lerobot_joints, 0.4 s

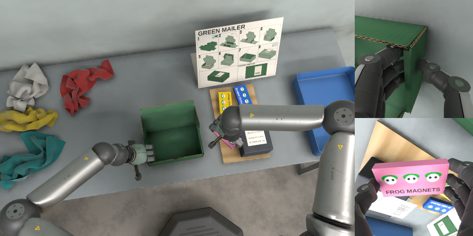R joints 107 25 -119 109 -71 1 135, 504 -148 121, 9 -11 -99, 81 59 1, 93, tips 0 -59 145, 23 52 146, 0 52 147, -23 52 147. L joints 87 55 -110 112 -47 -3 52, 493 175 55, 13 -37 -92, 5 93 -37, 4, tips 0 12 144, 23 -9 147, 0 -10 146, -23 -10 146. Torso joints 750. Base. Camera 218 104 1302, 31 -6 -95, -17 -99 0
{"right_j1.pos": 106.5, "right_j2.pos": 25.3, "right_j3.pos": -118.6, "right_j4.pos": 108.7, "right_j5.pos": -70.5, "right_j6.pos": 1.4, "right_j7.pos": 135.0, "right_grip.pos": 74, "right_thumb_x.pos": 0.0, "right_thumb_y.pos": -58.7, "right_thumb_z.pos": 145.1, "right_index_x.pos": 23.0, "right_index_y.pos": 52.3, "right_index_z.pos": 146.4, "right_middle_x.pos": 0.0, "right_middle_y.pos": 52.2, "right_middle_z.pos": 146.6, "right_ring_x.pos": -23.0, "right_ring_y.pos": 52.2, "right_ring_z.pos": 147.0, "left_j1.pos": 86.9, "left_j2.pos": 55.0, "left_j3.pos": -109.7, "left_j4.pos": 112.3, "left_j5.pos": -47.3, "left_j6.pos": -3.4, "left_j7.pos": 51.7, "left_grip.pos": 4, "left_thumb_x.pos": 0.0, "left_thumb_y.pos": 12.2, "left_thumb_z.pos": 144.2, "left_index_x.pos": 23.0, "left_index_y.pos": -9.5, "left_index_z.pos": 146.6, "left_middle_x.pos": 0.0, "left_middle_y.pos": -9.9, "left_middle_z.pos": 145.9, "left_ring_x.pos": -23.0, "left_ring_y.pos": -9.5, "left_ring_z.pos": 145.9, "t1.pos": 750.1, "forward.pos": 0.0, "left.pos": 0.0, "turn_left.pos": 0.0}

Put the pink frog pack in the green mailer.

{"right_j1.pos": 108.1, "right_j2.pos": 25.5, "right_j3.pos": -120.3, "right_j4.pos": 111.6, "right_j5.pos": -67.3, "right_j6.pos": 0.2, "right_j7.pos": 120.7, "right_grip.pos": 62, "right_thumb_x.pos": 0.0, "right_thumb_y.pos": -36.7, "right_thumb_z.pos": 145.1, "right_index_x.pos": 23.0, "right_index_y.pos": 39.4, "right_index_z.pos": 146.5, "right_middle_x.pos": 0.0, "right_middle_y.pos": 39.3, "right_middle_z.pos": 146.6, "right_ring_x.pos": -23.0, "right_ring_y.pos": 40.3, "right_ring_z.pos": 147.1, "left_j1.pos": 86.9, "left_j2.pos": 55.1, "left_j3.pos": -109.7, "left_j4.pos": 112.3, "left_j5.pos": -47.1, "left_j6.pos": -3.4, "left_j7.pos": 51.6, "left_grip.pos": 0, "left_thumb_x.pos": 0.0, "left_thumb_y.pos": -13.2, "left_thumb_z.pos": 130.8, "left_index_x.pos": 23.0, "left_index_y.pos": 6.4, "left_index_z.pos": 138.7, "left_middle_x.pos": 0.0, "left_middle_y.pos": 3.4, "left_middle_z.pos": 139.1, "left_ring_x.pos": -23.0, "left_ring_y.pos": 9.1, "left_ring_z.pos": 136.2, "t1.pos": 750.5, "forward.pos": 0.1, "left.pos": 0.0, "turn_left.pos": 0.0}
